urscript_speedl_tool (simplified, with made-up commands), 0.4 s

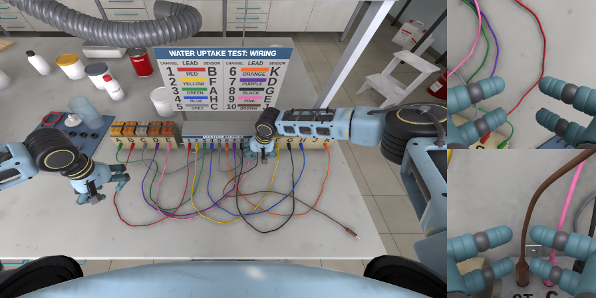R 139 618 381, 1 100 8, -100 1 2, 14, tips 19 -15 109, 19 15 109, -19 16 109, -19 -16 109. L -337 514 195, 0 100 0, -82 0 -57, 28, tips 19 22 109, 19 -22 109, -19 -22 109, -19 22 109. Base. Head 0 56. Camera 645, 0 83 56, 100 0 0

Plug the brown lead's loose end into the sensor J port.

right: speedl(in_tool([0.062, -0.004, -0.092, 0.00, 0.06, 0.04]), a=5)
right: rq_move(208)
right: set_thumb([0.000, -0.014, 0.000])
right: set_index([0.000, 0.014, 0.000])
right: set_middle([0.000, 0.012, 0.000])
right: set_ring([0.000, -0.014, 0.001])
left: speedl(in_tool([0.000, 0.000, 0.000, 0.00, 0.00, 0.00]), a=5)
left: rq_move(190)
left: set_thumb([0.000, 0.000, 0.000])
left: set_index([0.000, 0.000, 0.000])
left: set_middle([0.000, 0.000, 0.000])
left: set_ring([0.000, 0.000, 0.000])
set_base([0.000, 0.000, 0.000])
set_head([0.00, 0.00])
